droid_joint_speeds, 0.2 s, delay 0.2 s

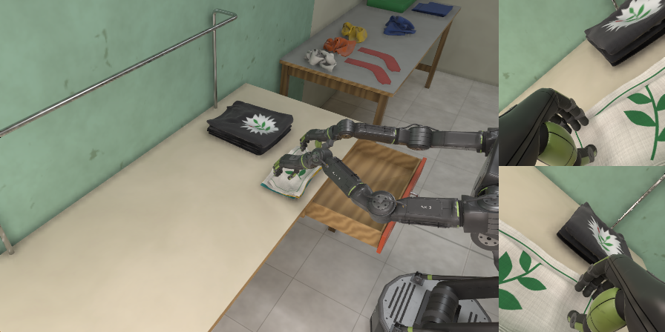R joints 73 -5 -50 32 18 -52 37, 758 -34 860, 22 0 -97, 97 0 22, 28, tips 15 25 124, 21 68 126, 4 68 125, -13 69 122, -28 71 109. L joints 72 15 -59 47 35 -51 33, 761 166 862, 23 0 -97, -97 -1 -23, 29, tips 15 -25 124, 21 -68 126, 4 -68 125, -12 -68 121, -28 -71 109. Torso joints 339. Base. Camera 205 1360 1968, 40 -66 -63, -84 -54 3

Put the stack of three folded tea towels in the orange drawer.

[-0.05, 0.01, 0.02, -0.03, 0.06, 0.09, -0.12, 0.71, 0.000, 0.000, 0.000, 0.000, 0.000, 0.000, 0.000, 0.000, 0.000, 0.000, 0.000, 0.000, 0.000, 0.000, 0.000, -0.06, 0.02, 0.02, -0.03, 0.11, 0.13, -0.19, 0.70, 0.000, 0.000, 0.000, 0.000, 0.000, 0.000, 0.000, 0.000, 0.000, 0.000, 0.000, 0.000, 0.000, 0.000, 0.000, 0.000, 0.000, 0.000, 0.00]
